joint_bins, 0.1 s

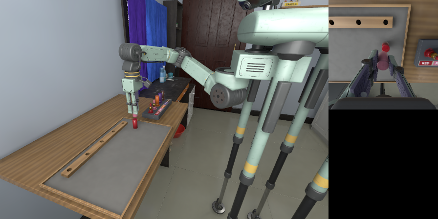R joints 47 107 -74 116 -68 96 -105, 624 107 115, 0 1 -100, -5 -100 -1, 21. Torso joints 555. Base. Camera 313 681 419, 25 -87 -43, -96 -29 1

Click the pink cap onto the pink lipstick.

140 127 133 130 130 132 119 27 128 128 128 128
